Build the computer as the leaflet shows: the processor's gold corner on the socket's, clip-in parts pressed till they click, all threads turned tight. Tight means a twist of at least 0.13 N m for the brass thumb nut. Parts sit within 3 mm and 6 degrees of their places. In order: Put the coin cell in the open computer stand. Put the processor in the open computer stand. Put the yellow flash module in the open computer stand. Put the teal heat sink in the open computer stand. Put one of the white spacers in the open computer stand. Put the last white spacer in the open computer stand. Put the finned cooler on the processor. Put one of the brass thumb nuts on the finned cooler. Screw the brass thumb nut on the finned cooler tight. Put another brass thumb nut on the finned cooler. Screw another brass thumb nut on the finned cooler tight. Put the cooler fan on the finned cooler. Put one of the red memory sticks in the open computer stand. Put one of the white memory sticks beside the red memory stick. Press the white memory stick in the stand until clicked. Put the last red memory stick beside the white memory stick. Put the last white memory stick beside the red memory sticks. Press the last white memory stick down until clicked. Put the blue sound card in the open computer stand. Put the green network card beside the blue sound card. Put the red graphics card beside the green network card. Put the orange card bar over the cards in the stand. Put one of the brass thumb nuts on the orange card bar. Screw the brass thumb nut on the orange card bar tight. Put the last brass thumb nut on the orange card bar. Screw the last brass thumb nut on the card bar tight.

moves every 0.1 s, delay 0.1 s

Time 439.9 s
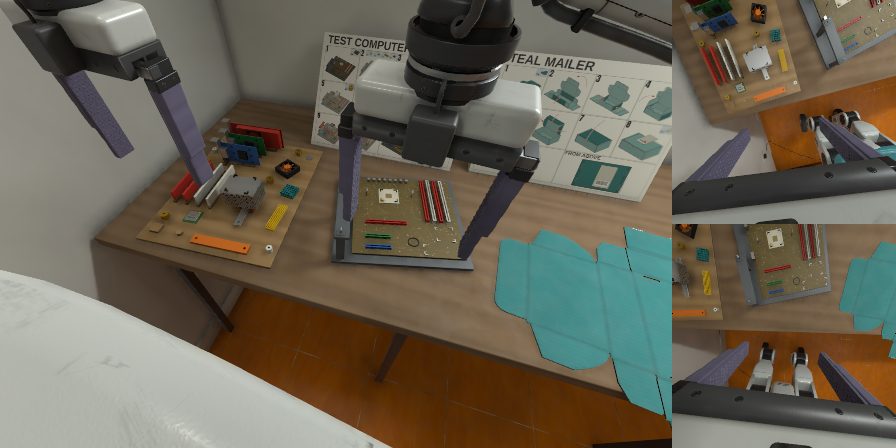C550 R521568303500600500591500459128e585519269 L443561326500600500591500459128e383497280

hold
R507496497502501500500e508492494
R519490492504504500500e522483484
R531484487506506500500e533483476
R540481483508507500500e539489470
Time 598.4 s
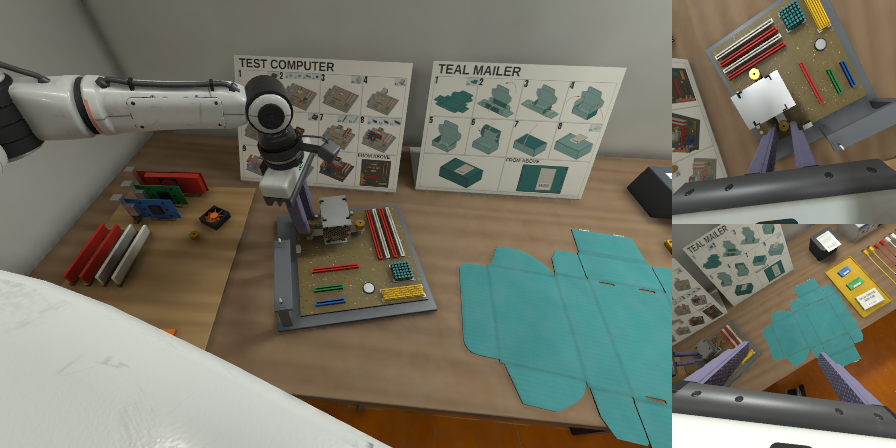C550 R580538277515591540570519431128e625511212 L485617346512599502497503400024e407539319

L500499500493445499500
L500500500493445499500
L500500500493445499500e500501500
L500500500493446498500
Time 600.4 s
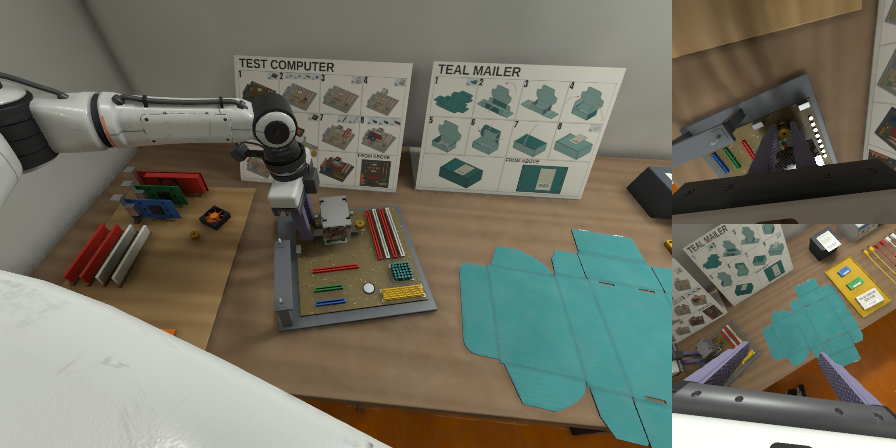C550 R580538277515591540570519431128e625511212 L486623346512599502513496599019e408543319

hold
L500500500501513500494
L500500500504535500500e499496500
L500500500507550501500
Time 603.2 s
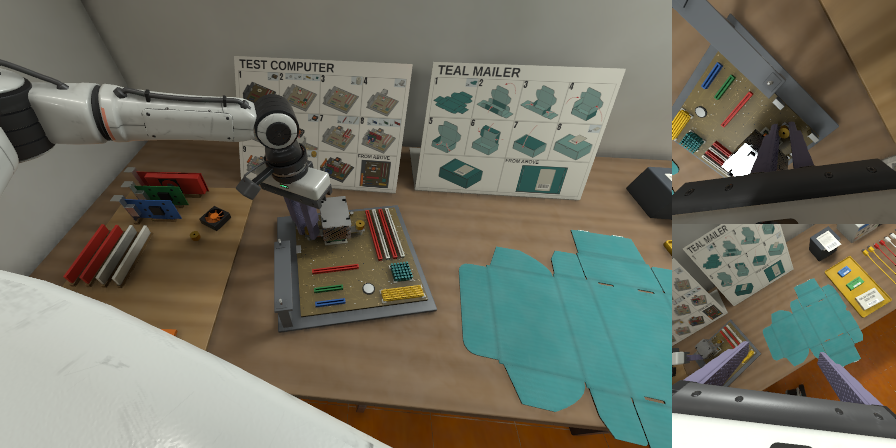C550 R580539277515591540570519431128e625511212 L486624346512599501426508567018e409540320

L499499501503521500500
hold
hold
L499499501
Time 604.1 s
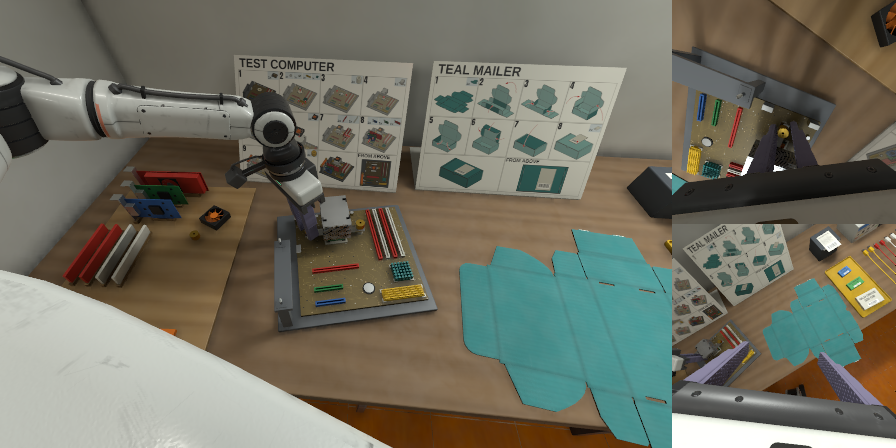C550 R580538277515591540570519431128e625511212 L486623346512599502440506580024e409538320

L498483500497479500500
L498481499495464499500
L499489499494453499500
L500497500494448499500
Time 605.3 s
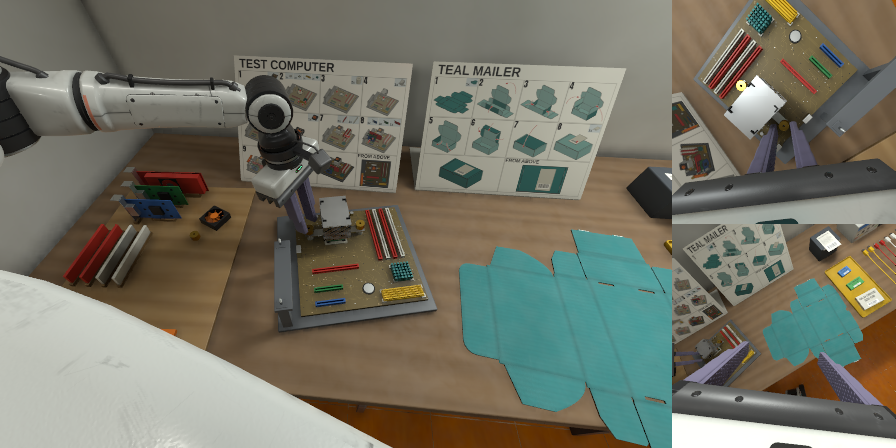C550 R580538277515591540570519431128e625511212 L485617346512599502457507410024e407538319

L500500500493445499500
L500499501493445499500
L500500500493445499500e500501500
L500500500493446499500
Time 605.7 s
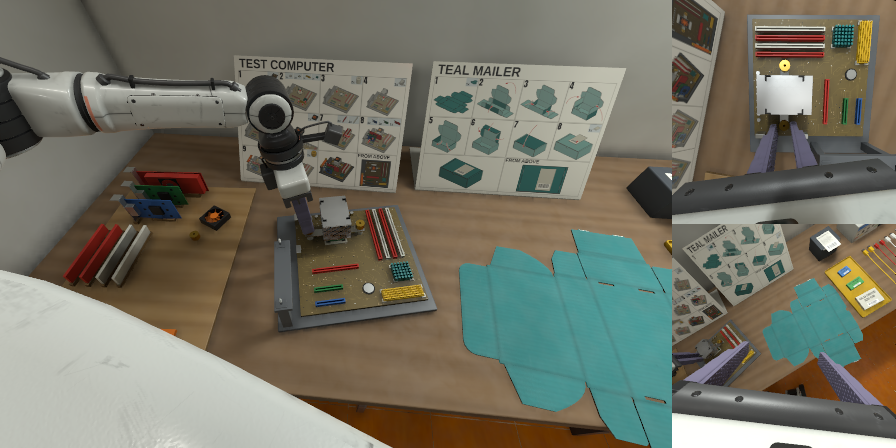C550 R580538277515591540570519431128e625511212 L485617346512599502547496412024e407538319

L500500500494446499500
L500500500494445499500e499498500
L500500500493445498500
L501499500493445498500
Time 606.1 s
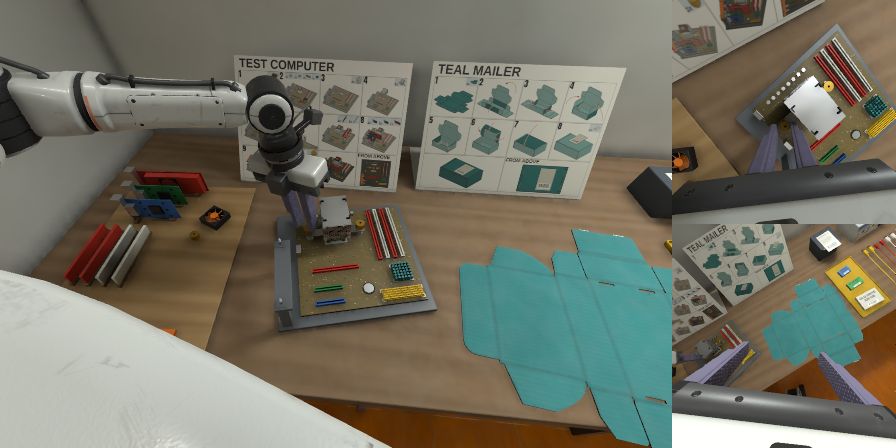C550 R580538277515591540570519431128e625511212 L485617346512599502596489475024e407537319

L500500500493445499500
L500501500493445499500e500500500
L500500500493445499500
L500500500494445499500
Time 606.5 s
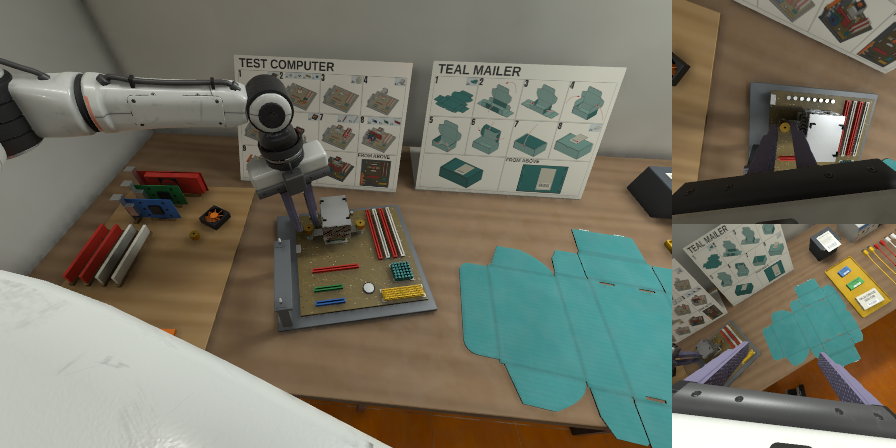C550 R580538277515591540570519431128e625511212 L485617346512599502583489554024e407538319

L500500500494445499500e499498500
L500506500494450498500
L502517500495458499500
L502519500496471499500
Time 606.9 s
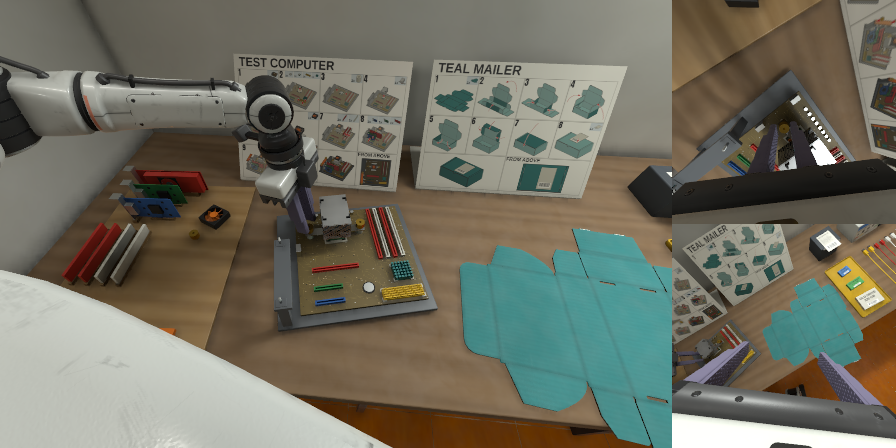C550 R580537277515591540570519431128e625511212 L485618346512599502531494595024e407538319

L501510500498487499500
L500502501500497500494
hold
hold
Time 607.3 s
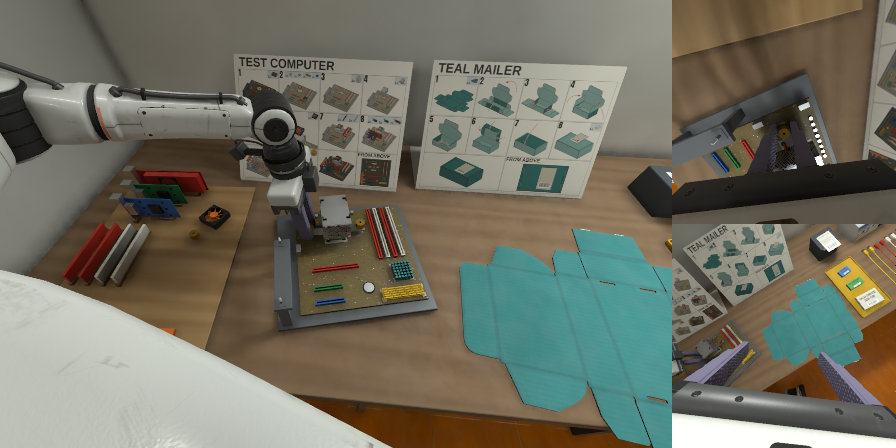C550 R580537277515591540570519431128e625511212 L486622346512599502513497599024e408540320

L500500500
hold
L500500500500500500494
hold
L500500500500500500494
L500500500502513500500
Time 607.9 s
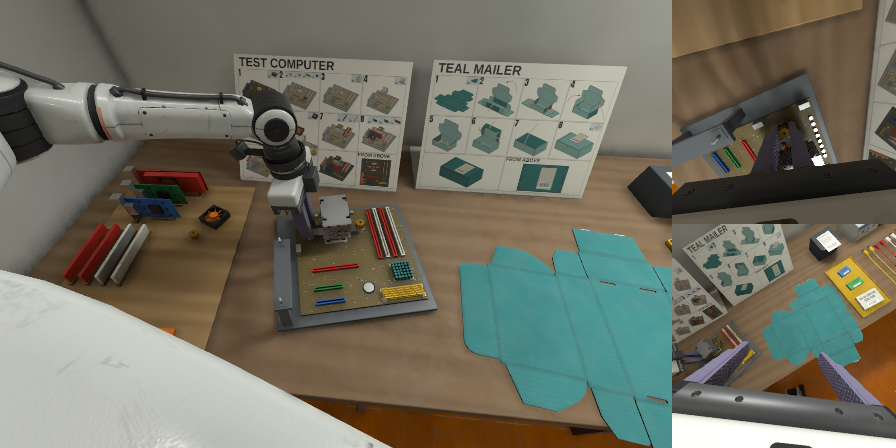C550 R580537277515591540570519431128e625511212 L486622346512599502513497599018e408540319

L500500500504535500500
L500500500507550501500e500497500
L500500500509555501500
L500500500508556501500
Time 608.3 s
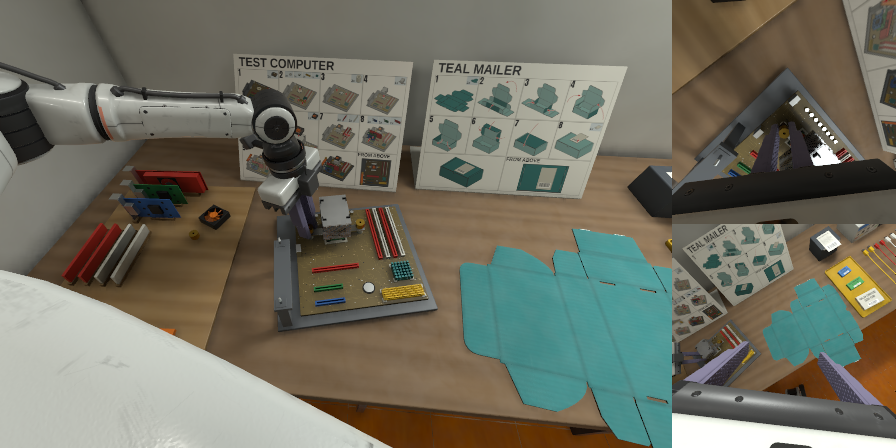C550 R580538277515591540570518431128e625511212 L486623346512599501562492578018e409540320

L500500500508557501500
L500500499508557500500e497496499
L499500499508556500500
L499500499507556501500
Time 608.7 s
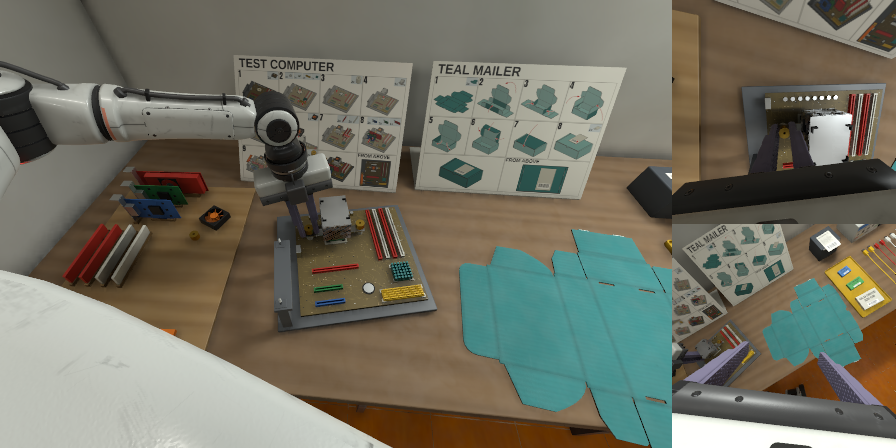C550 R580538277515591540570519431128e625511212 L486623346512599502598488514019e409540320

L499500499507556501500
L498500499507556501500e498498499
L498500499507556501500
L498500499506556501500
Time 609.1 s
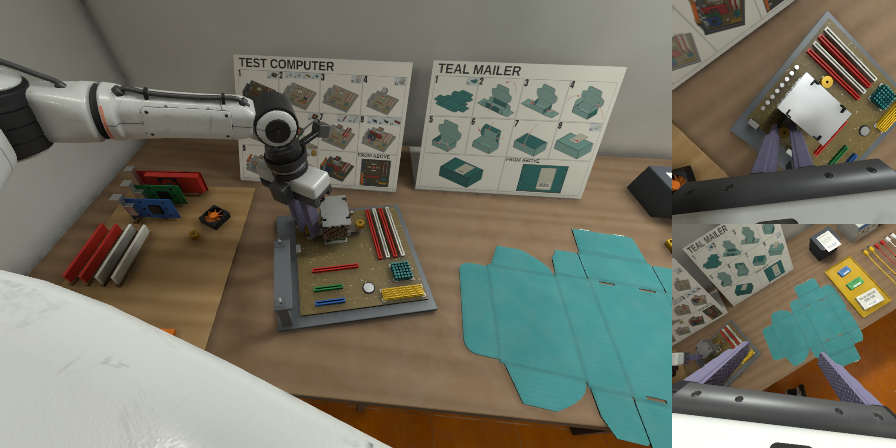C550 R580538277515591540570519431128e625511212 L486623346512599502569493428018e409540320

L497500499506556502500e499496500
L497500500507556502500
L497500500508556502500
L497500501508556502500
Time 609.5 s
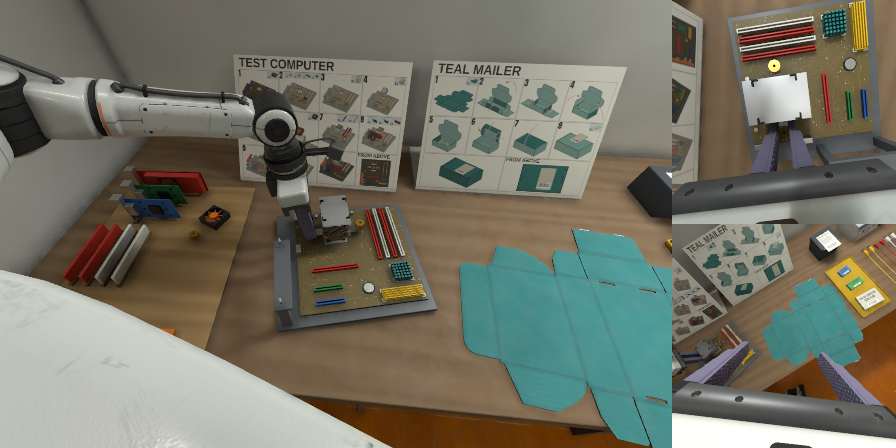C550 R580538277515591540570519431128e625511212 L486623346513599501492502400018e409539320

L497500501509556502500e500498500
L497499501509556501500
L498499501509556501500
L498499501509556501500e498498499
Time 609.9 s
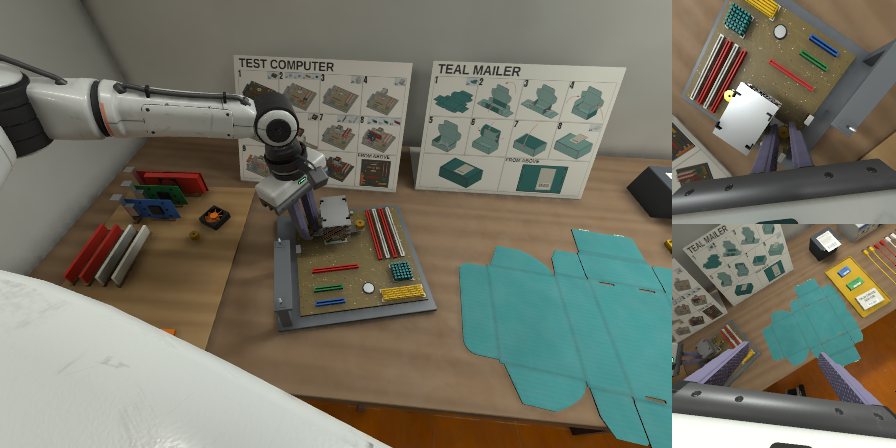C550 R580538277515591540570519431128e625511212 L486623345512599500421510440019e409539320

L498499502509556500500
L498499502508556500500
L498499502508556500500e497497499
L498499501508556500500
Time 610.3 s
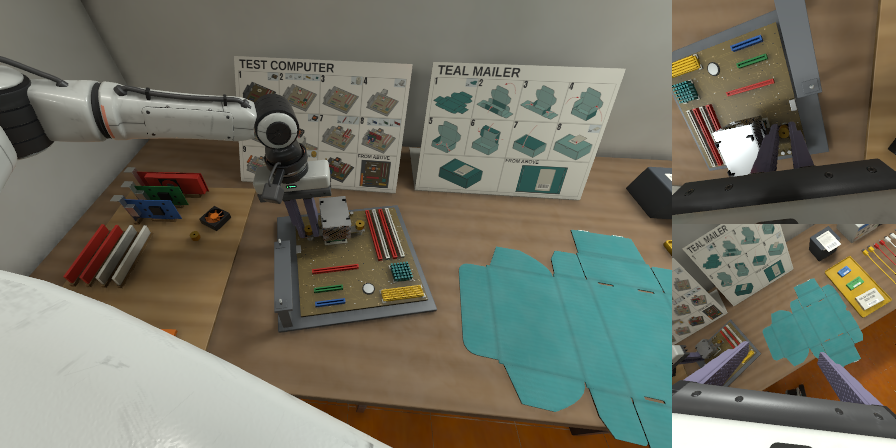C550 R580539277515591540570519431128e625511212 L486624345512599501401511510019e409539320

L499499501507556501500
L499499501505544501500
L499499501503521500500
L499499501501505499500
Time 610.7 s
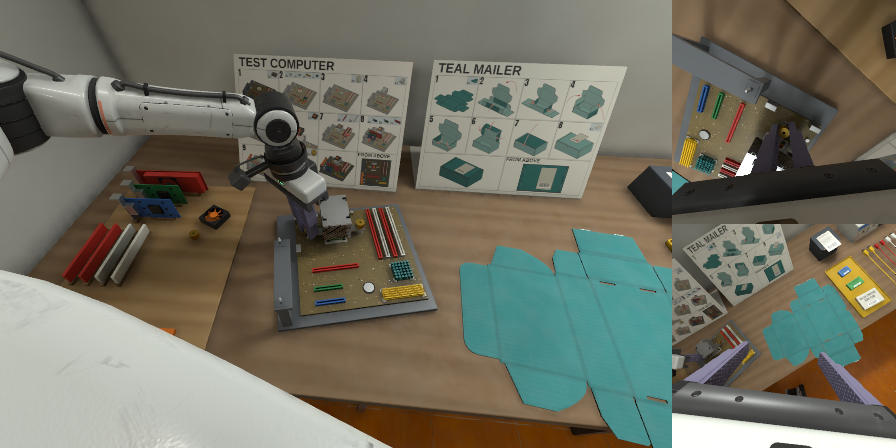C550 R580538277515591540570519431128e625511212 L486623346511599502436506577018e409538320

hold
hold
L499499501500500499510
L499499501500500499506
hold
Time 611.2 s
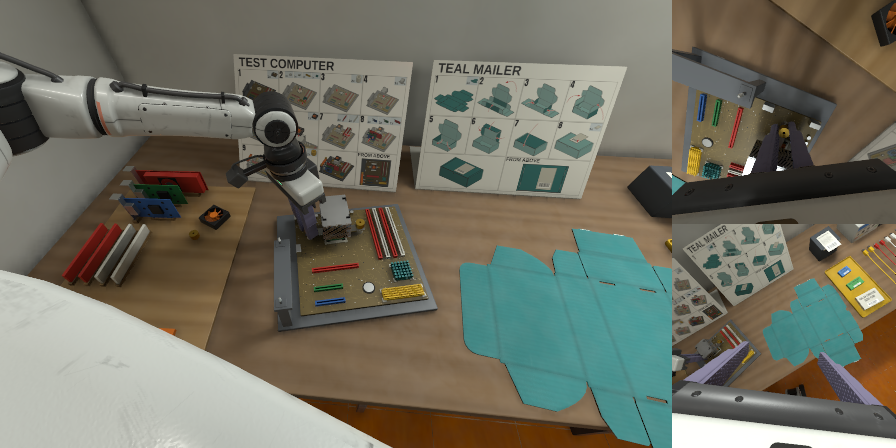C550 R580538277515591540570519431128e625511212 L486623346512599502441505580018e409538320

hold
L500500500499499500500
hold
L499494499499492500500
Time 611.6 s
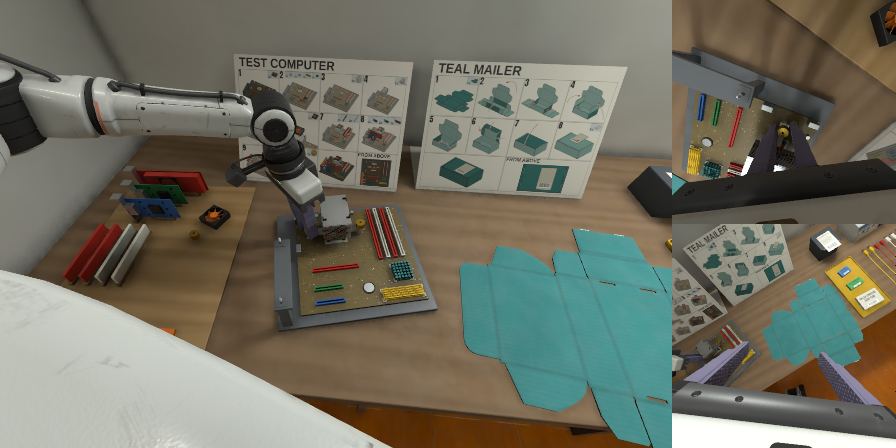C550 R580538277515591540570519431128e625511212 L486622346512599502440506580024e409538320

L498483499498478499500e496490499
L498481500496464499500
L499490500494454499500
L500498500493448499500
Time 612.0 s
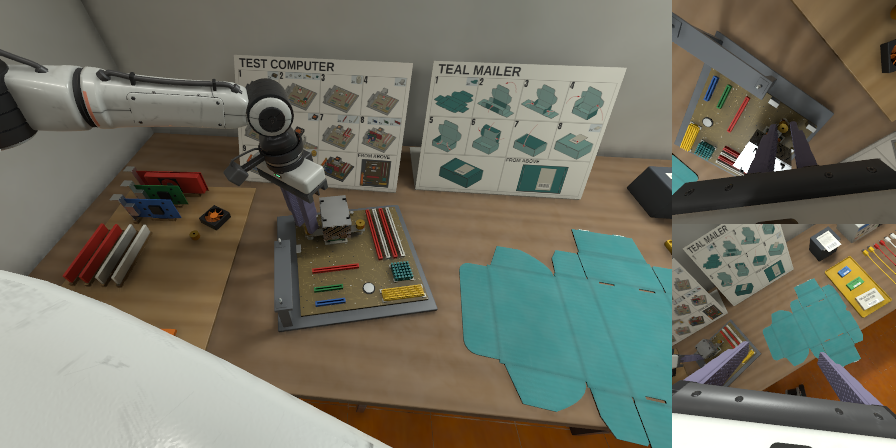C550 R580538277515591540570519431128e625511212 L485617346512599502414510550024e407536319

L500500500493445499500e501500501
L500500500493445499500
L501500500494445499500
L500500500494445499500e499500500
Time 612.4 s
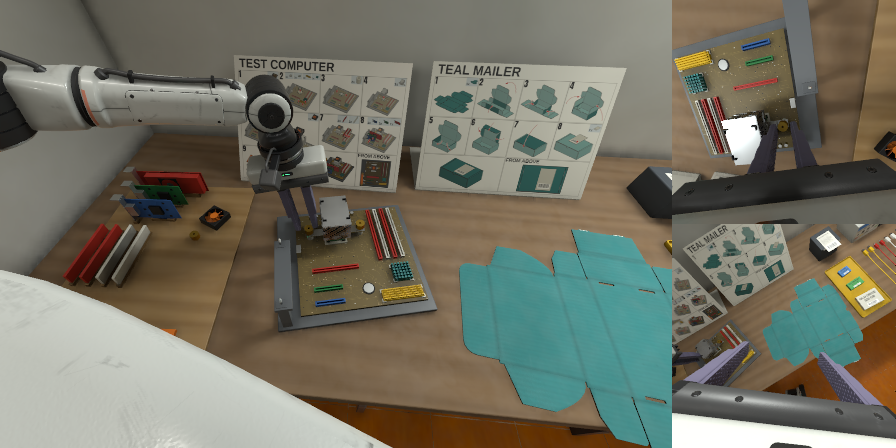C550 R580538277515591540570519431128e625511212 L485617346512599502405512471024e407536319

L500500499493445499500
L500500500493445499500e501499501
L500500500493445499500
L500500500493445499500
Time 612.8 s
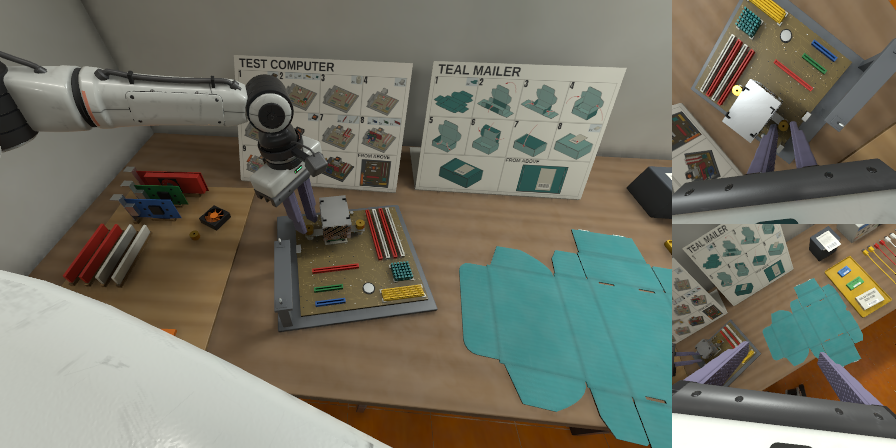C550 R580538277515591540570519431128e625511212 L485617346512599502458507410024e408536319

L500500500493445499500e500499501
L500501500494446499500
L500500500494446499500
L500500500493445498500e500499501
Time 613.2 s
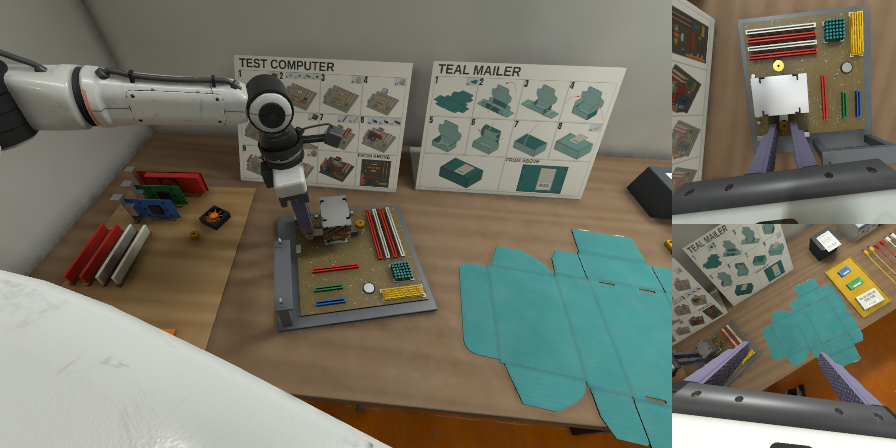C550 R580538277515591540570519431128e625511212 L485617346512599502528499404024e408536319

L500500500493445498500
L500500500493445499500
L500500500493445499500
L500500500493445499500e499499500
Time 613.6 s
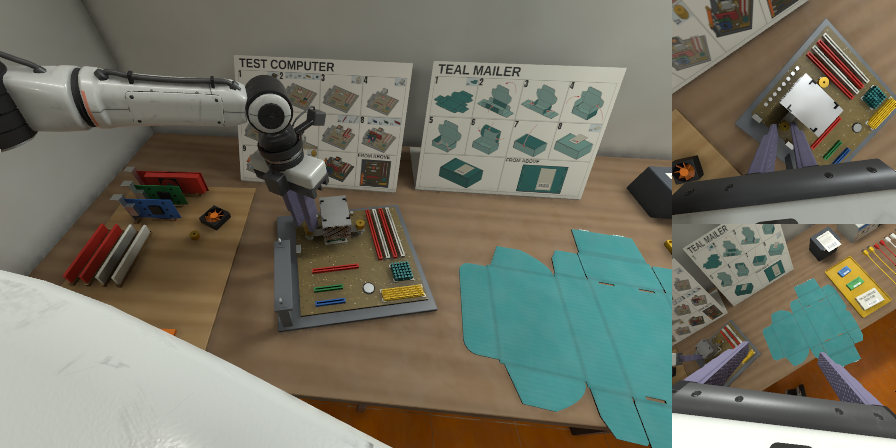C550 R580538277515591540570519431128e625511212 L485617346512599502589490455024e407536319

L500500500493445499500
L500500500494445499500
L500500500494446499500e499499500
L500500500493446499500
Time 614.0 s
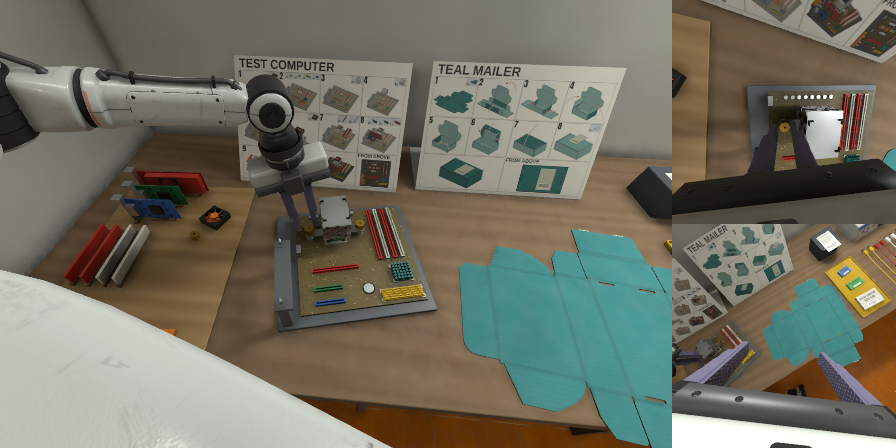C550 R580538277515591540570519431128e625511212 L485617346512599502588489545024e408536319

L500500500493445498500
L500507500494449499500
L502517500495458499500e504504502
L503518500497471499500
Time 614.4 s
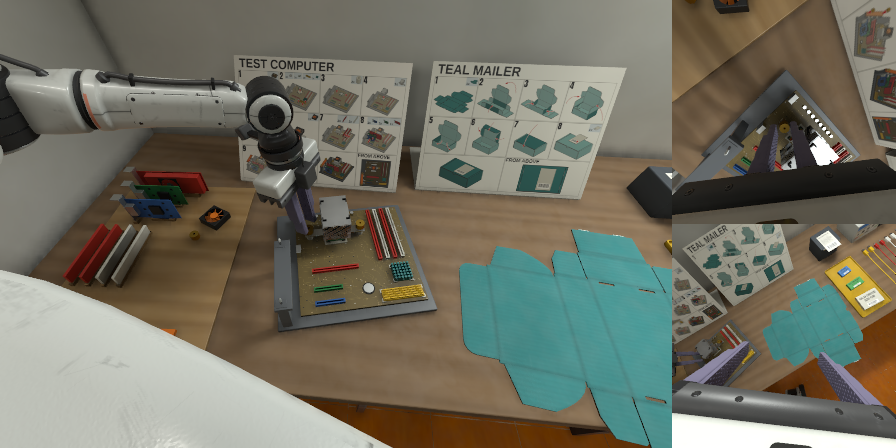C550 R580538277515591540570519431128e625511212 L485619346512599502531495595024e408538320

L501510500
L500502500500497500494
hold
hold
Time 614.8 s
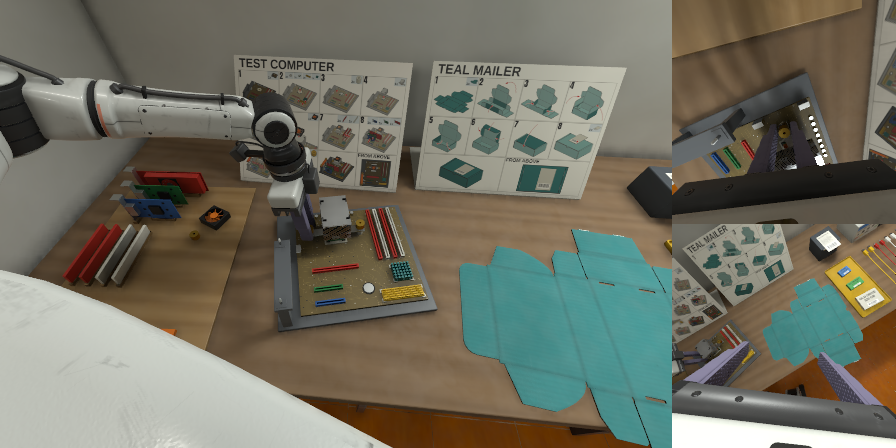C550 R580538277515591540570519431128e625511212 L486623346512599502513496599024e409538320

hold
L500500500500500500494
hold
L500500500501513500494
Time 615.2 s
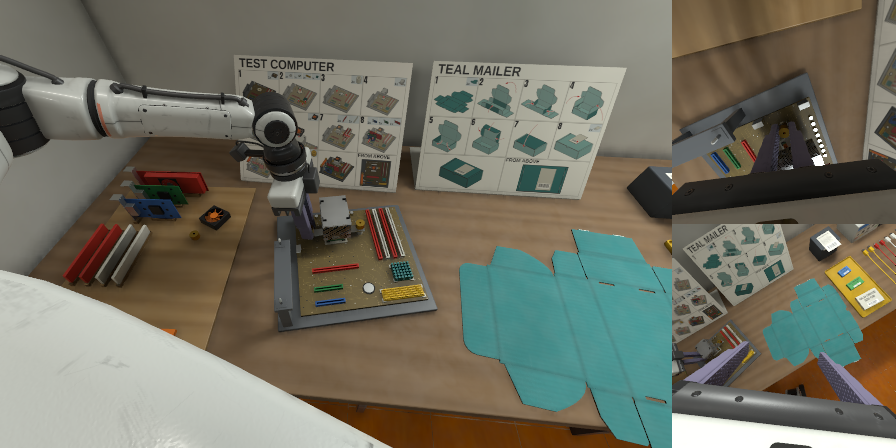C550 R580538277515591540570519431128e625511212 L486623346512599502513496599018e409538320

L500500500504535500500
L500500500507550501500
L500500500508555501500e499496500
L500500500508556501500
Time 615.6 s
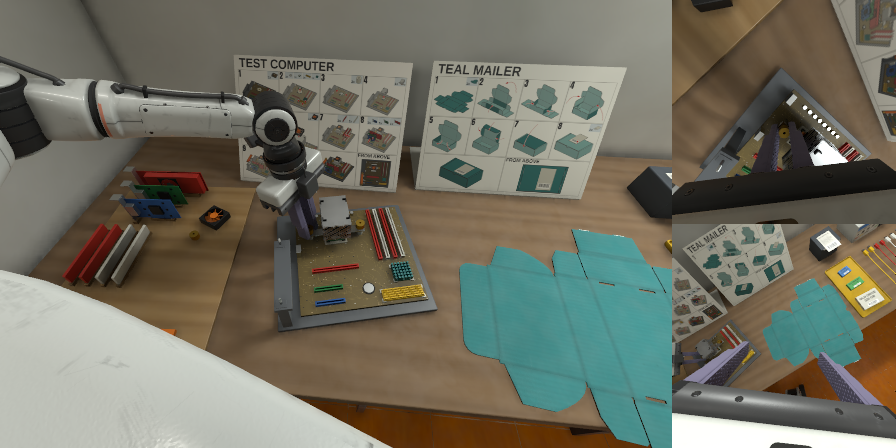C550 R580538277515591540570519431128e625511212 L486623346512599501570491571018e409538320

L500500500508557501500
L500500499508557500500
L499500499508556500500e498498499
L499500499507556500500
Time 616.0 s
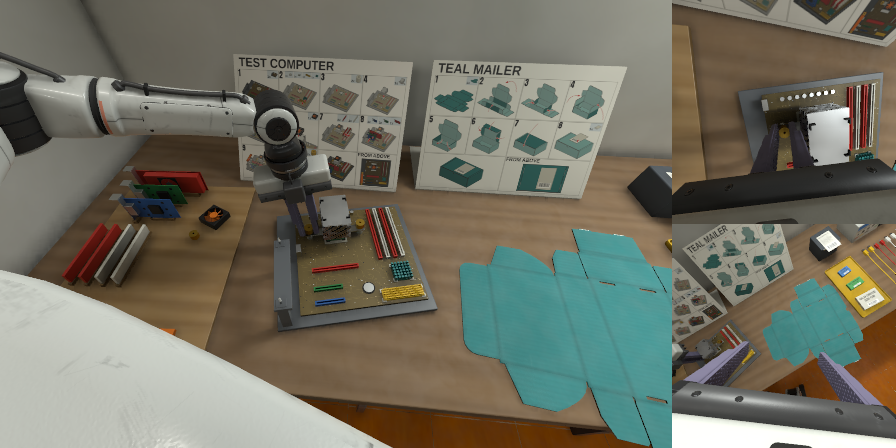C550 R580538277515591540570519431128e625511212 L486623346512599502599488494019e409538320

L499500499507556501500
L498500499507556501500
L498500499507556501500e500498500
L498500499507556501500
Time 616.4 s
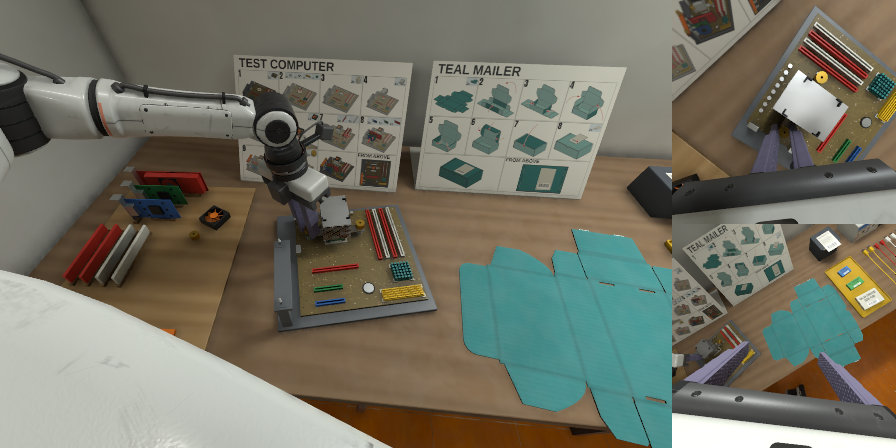C550 R580538277515591540570519431128e625511212 L486623346512599502569493428018e409538320

L498500500507556502500
L498500500507556502500e499497500
L498500500507556502500
L497500501508556502500
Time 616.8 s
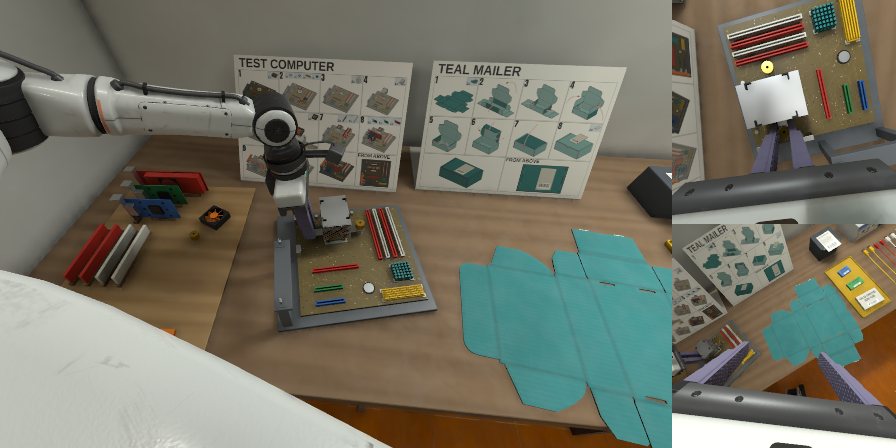C550 R580538277515591540570519431128e625511212 L486623346513599500482503402018e409537320

L498500501509556502500
L498500501509556501500e500497500
L498500501509556501500
L498499501509556500500
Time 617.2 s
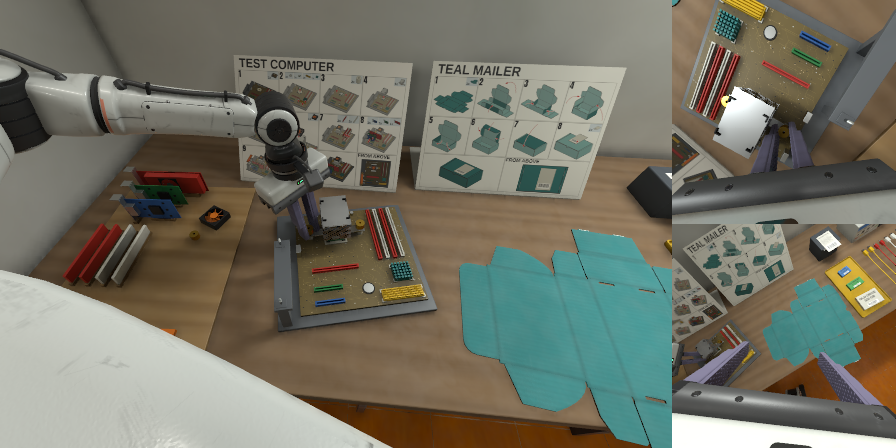C550 R580538277515591540570519431128e625511212 L486624345511599501415510448019e410537320

L498499501508556500500
L498499501508556500500e499497500
L499499501508556500500
L499499501508556501500
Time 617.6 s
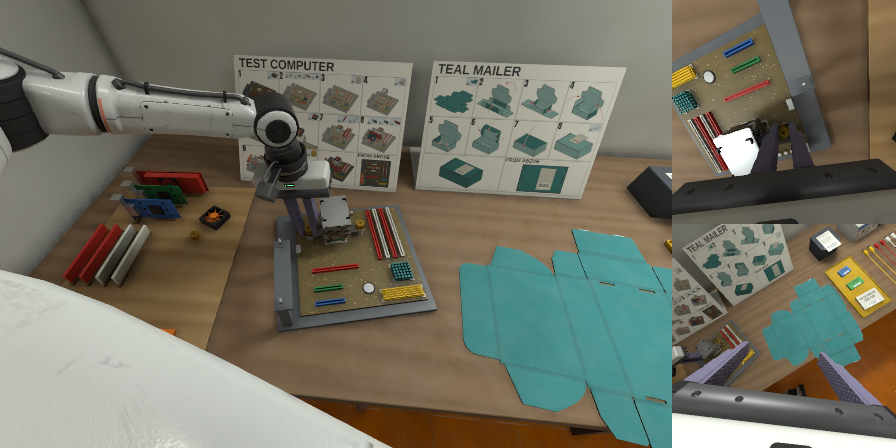C550 R580538277515591540570519431128e625511212 L486623345512599501403511520019e410536320

L499499501507556501500
L499499501505544500500e499497500
L499499501503522499500
hold
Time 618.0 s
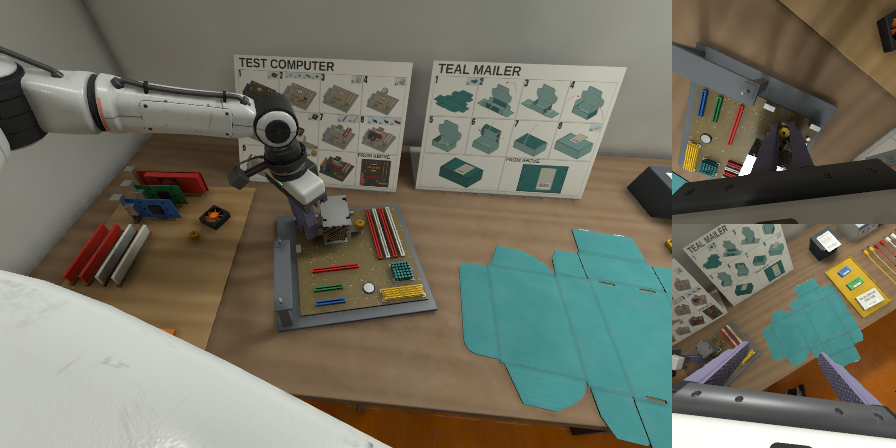C550 R580538277515591540570519431128e625511212 L486623346512599502439506579018e410536320

L499499501500500500500
hold
hold
L499499501500499500510
L499499501500499500506
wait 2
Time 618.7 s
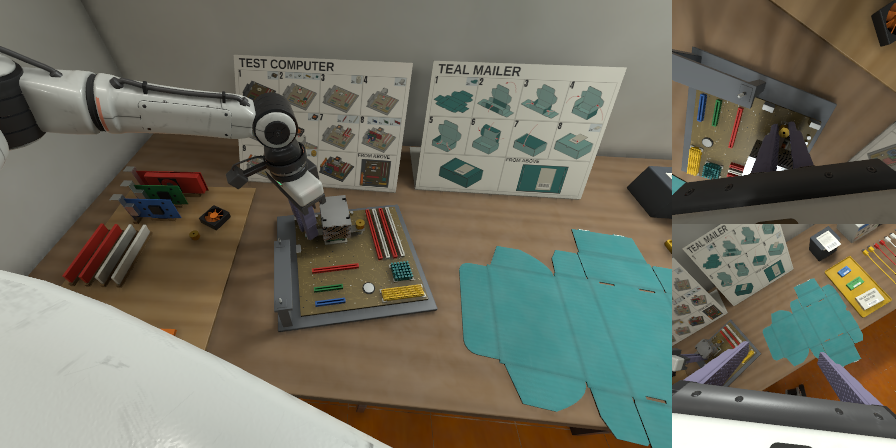C550 R580538277515591540570519431128e625511212 L486623346512599502440505580018e409536320

hold
L500500500
L500494500499492500500
L498483499497478499500
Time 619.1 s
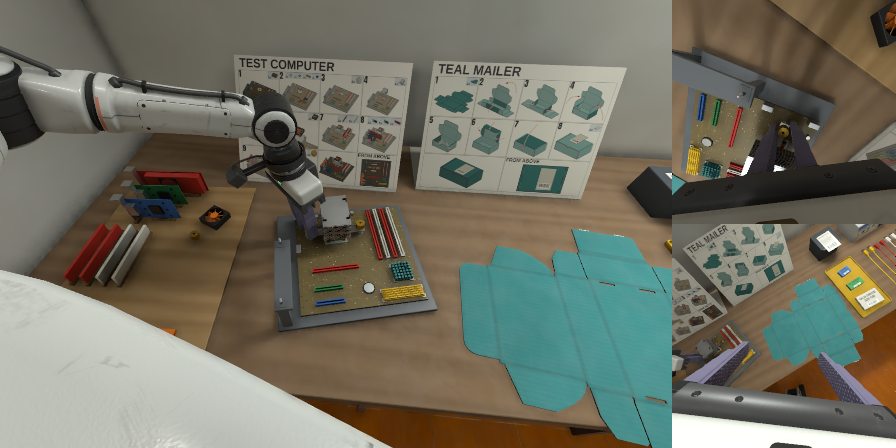C550 R580538277515591540570519431128e625511212 L486623346512599502439506579024e409535320

L498481499495464499500
L498490499494453499500
L500498500494447499500e500499500
L500501500493445499500
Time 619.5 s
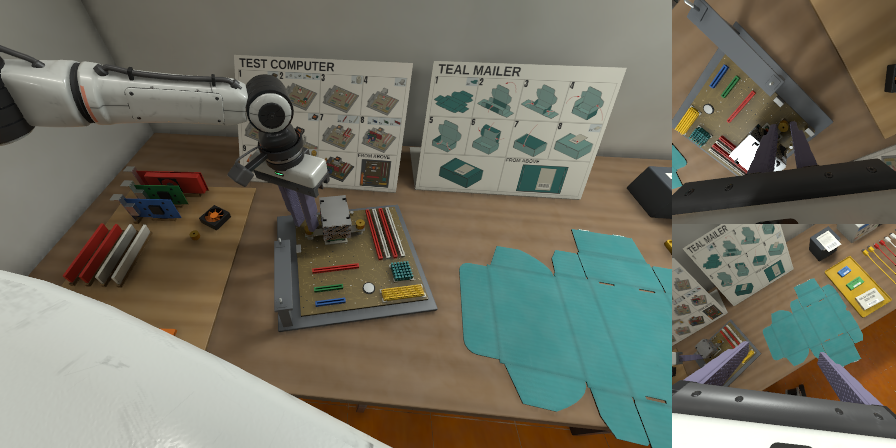C550 R580538277515591540570519431128e625511212 L485617346512599502409510541024e408534319

L501500500493445499500e500498500
L500500500493445499500
L500500500493445499500
L500501500493444499500e501500500
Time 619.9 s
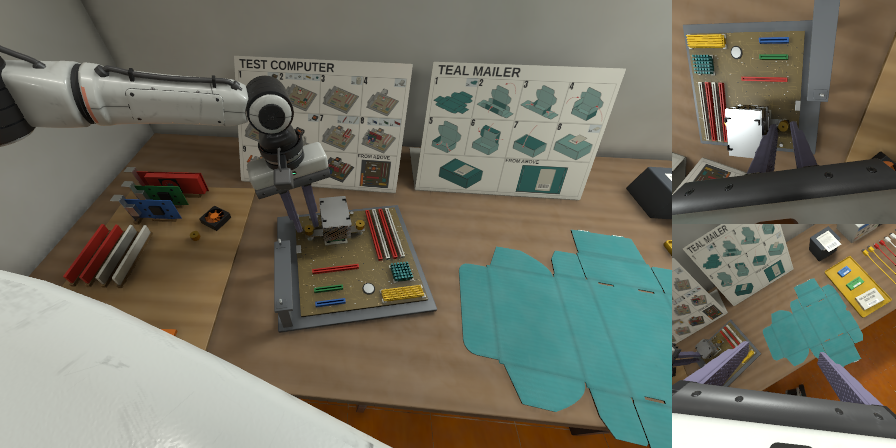C550 R580539277515591540570519431128e625511212 L485617346512599502414511451024e408535319

L500500501494444499500
L500499500494445499500
L500500500493445499500e500499500
L500500500493444499500
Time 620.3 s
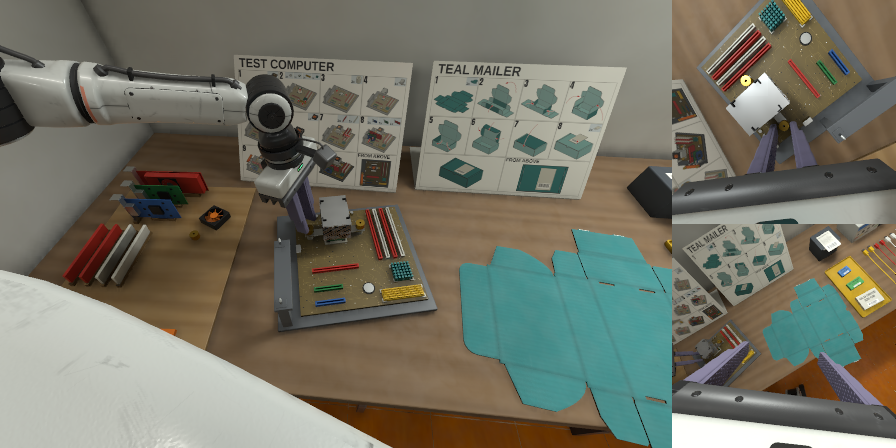C550 R580538277515591540570519431128e625511212 L485617346512599502478505402024e408534319

L500500500493444499500
L500500500493445499500e499498499
L500500501493445499500
L500500500493445499500
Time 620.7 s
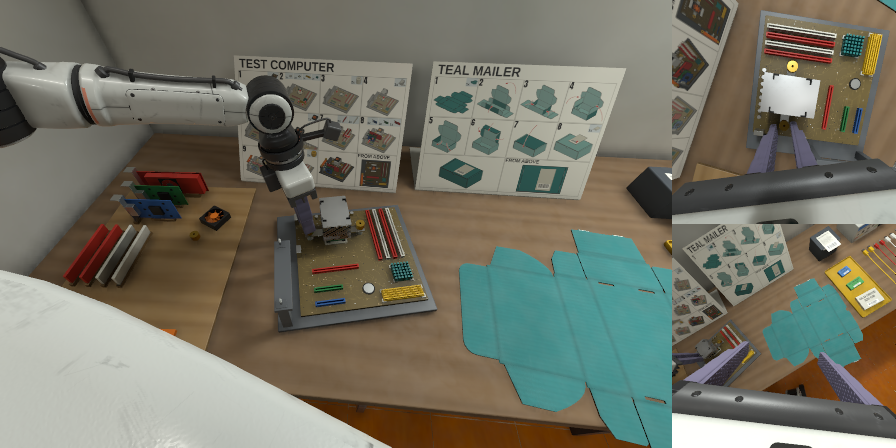C550 R580538277515591540570519431128e625511212 L485617346512599502558495419024e408534319

L500500499493444498500
L500500500494444499500e500498500
L500500500494445499500
L500500500493445499500
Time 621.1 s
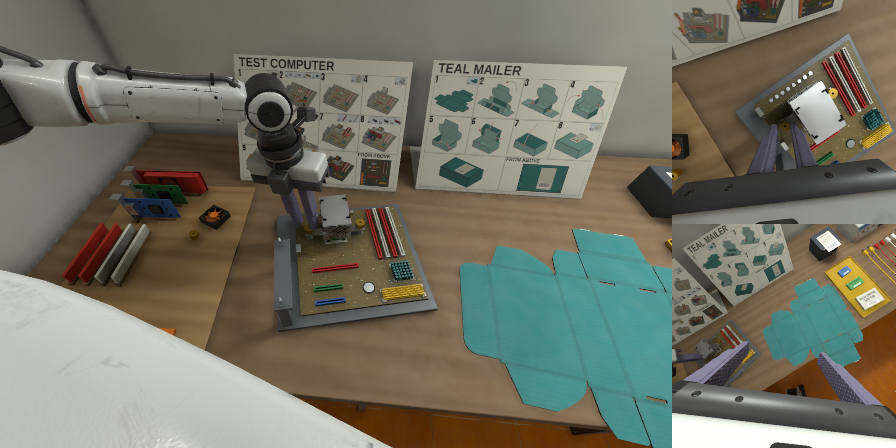C550 R580538277515591540570519431128e625511212 L485617346512599502599489489024e408534319

L500507500493449499500e500502500
L502517501495457499500e504504503
L503519500497471499500
L501510500499487499500
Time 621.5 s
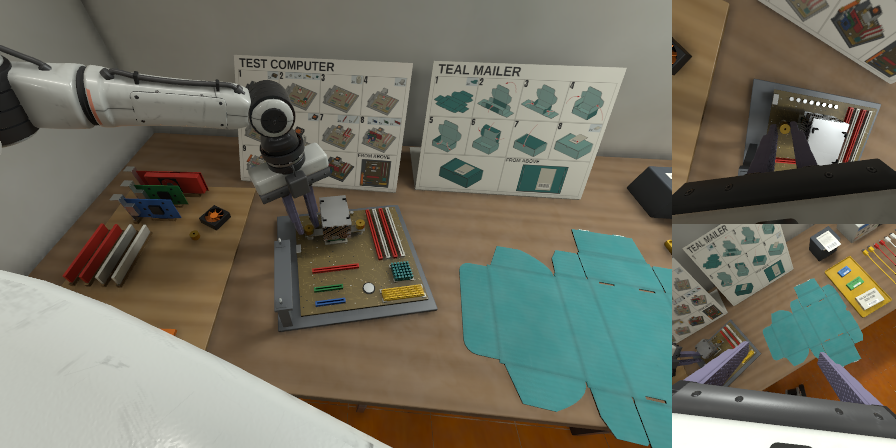C550 R580538277515591540570519431128e625511212 L485622346512599502582489556024e409536320

L500502500500497499494
L500500500500500500500
hold
hold
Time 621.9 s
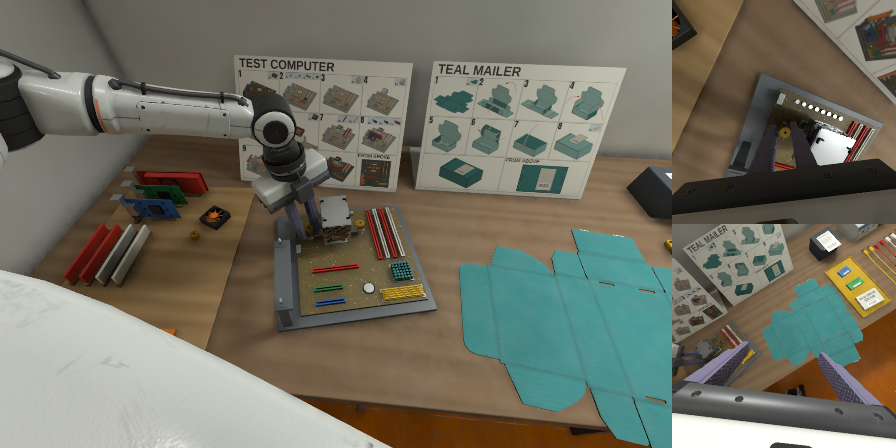C550 R580538277515591540570519431128e625511212 L486623346512599502579489561022e409536320

L500500499500500500494
hold
L500500500501512500494
L500500500504533501500
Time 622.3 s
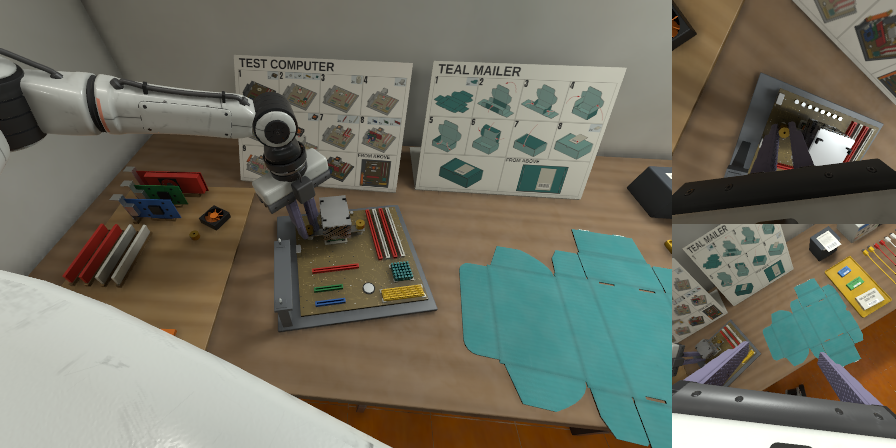C550 R580538277515591540570519431128e625511212 L486623346512599501583489555019e410536320

L500500500506548501500
L499500500507553500500e497497499
L499500499507553500500
L499500499507553500500
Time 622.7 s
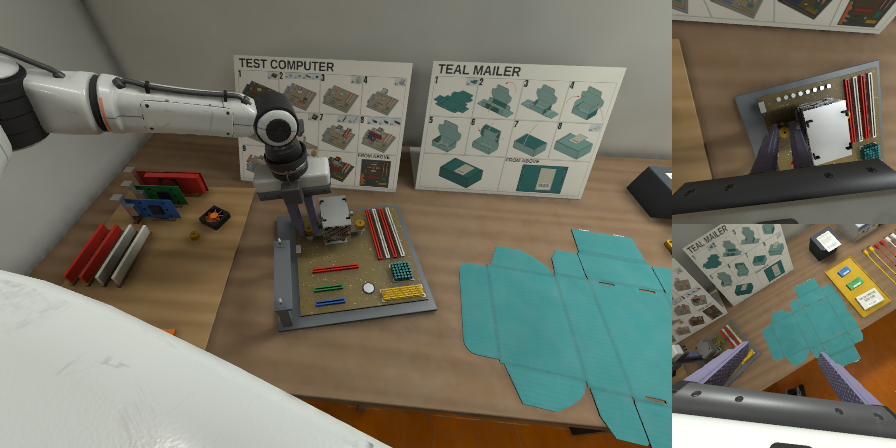C550 R580538277515591540570519431128e625511212 L486623346512599501599488493019e410536320

L499500499507553501500
L499500499506552501500e499498500
L498500500506552501500
L498500500506553501500
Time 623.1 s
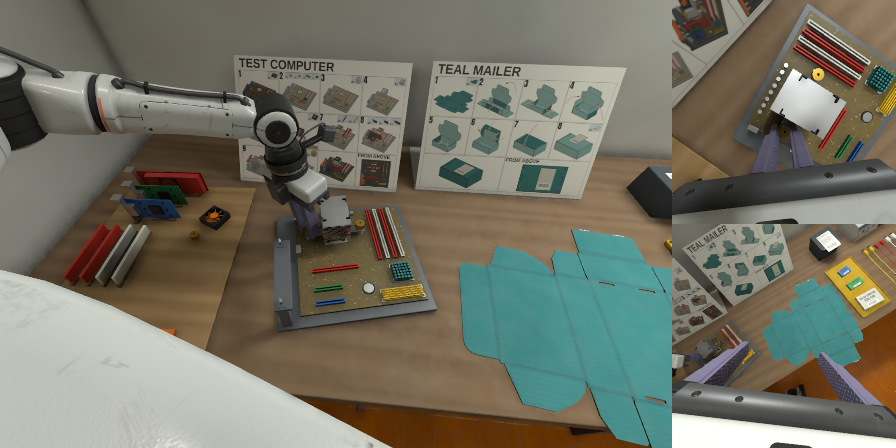C550 R580538277515591540570519431128e625511212 L486623346512599502557495418018e410536320

L498500500506553501500e499498500
L498500500507553502500
L498500500508553502500
L498500501508553502500
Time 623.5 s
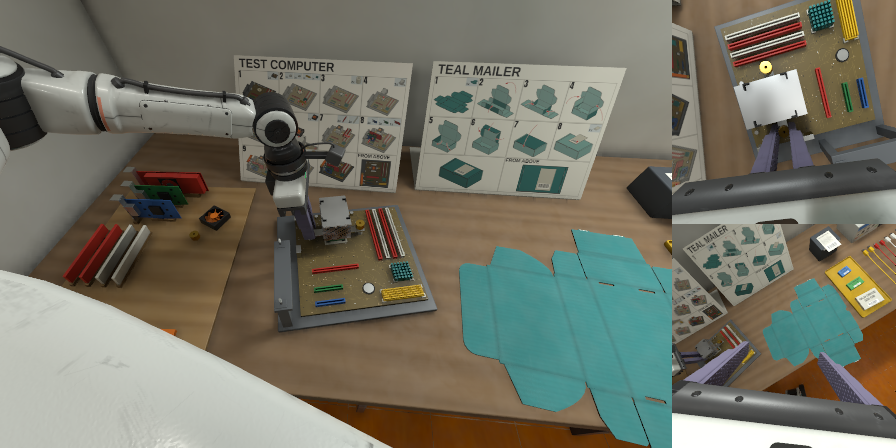C550 R580538277515591540570519431128e625511212 L486623346512599501481503402018e410536320

L498499501508552501500e499498500
L498499501508552501500
L498499501508553501500
L498499501508553501500e499498500
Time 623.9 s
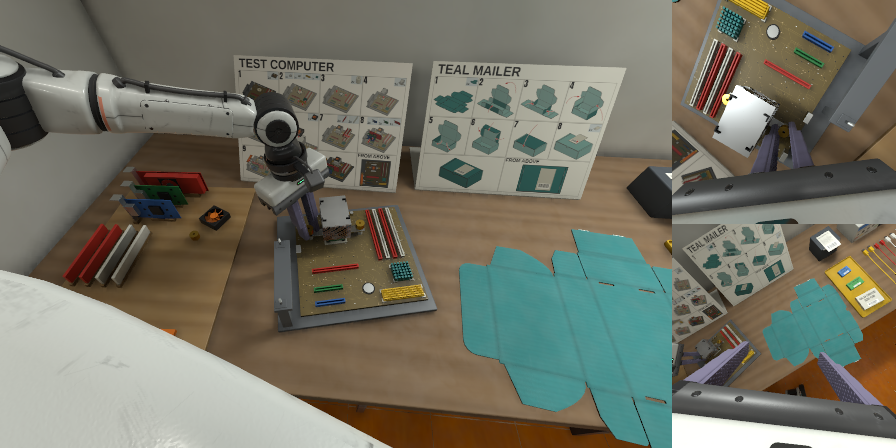C550 R580538277515591540570519431128e625511212 L486623346512599501423510437019e410536320

L499499501508553500500
L499499501507553500500
L499499500506542500500
L499499500503522500504
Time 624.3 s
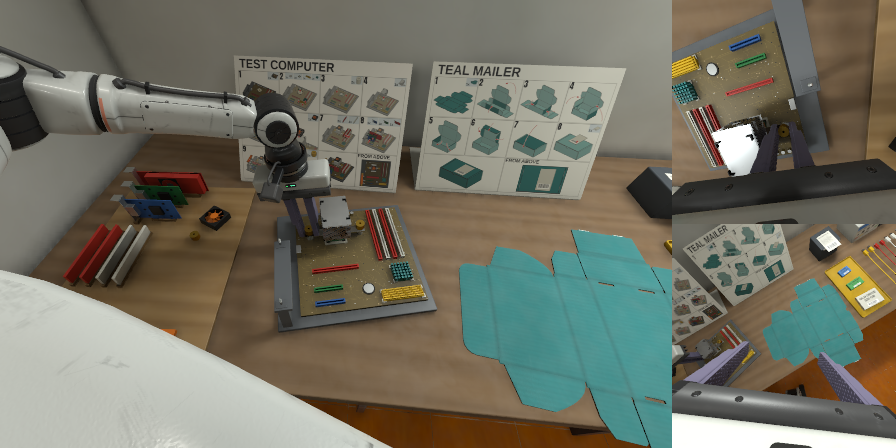C550 R580538277515591540570519431128e625511212 L486624346512599502402511514020e410536320

hold
hold
hold
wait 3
L499499500500500499510
